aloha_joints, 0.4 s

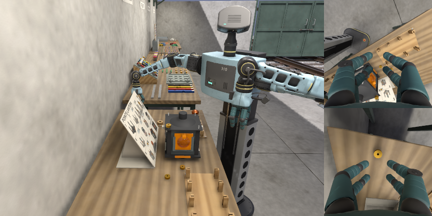R joints 101 107 -120 83 -85 70 1, 278 -626 69, 4 8 -100, -90 44 0, 38, tips 18 -27 131, 19 27 131, -19 27 131, -19 -27 131. L joints 106 84 -85 134 106 -104 -106, 325 291 296, 0 0 -100, 93 37 0, 22, tips 19 19 131, 19 -19 131, -19 -19 131, -19 19 131. Torso joints 737. Base. Camera 998 726 676, -53 -75 -39, -82 58 0
[1.851, 1.475, -1.481, 2.346, 1.855, -1.814, -1.852, 0.19, 0.019, 0.019, 0.131, 0.019, -0.019, 0.131, -0.019, -0.019, 0.131, -0.019, 0.019, 0.131, 1.762, 1.864, -2.101, 1.444, -1.486, 1.219, 0.015, 0.34, 0.018, -0.027, 0.131, 0.019, 0.027, 0.131, -0.019, 0.027, 0.131, -0.019, -0.027, 0.131, 0.737, 0.000, 0.000, 0.000]

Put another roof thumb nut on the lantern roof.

[1.851, 1.475, -1.481, 2.347, 1.855, -1.814, -1.851, 0.20, 0.019, 0.019, 0.131, 0.019, -0.019, 0.131, -0.019, -0.020, 0.131, -0.019, 0.020, 0.131, 1.727, 1.786, -2.240, 1.372, -1.403, 1.055, -0.017, 0.34, 0.018, -0.027, 0.131, 0.019, 0.027, 0.131, -0.019, 0.026, 0.131, -0.019, -0.027, 0.131, 0.737, 0.000, 0.000, 0.000]
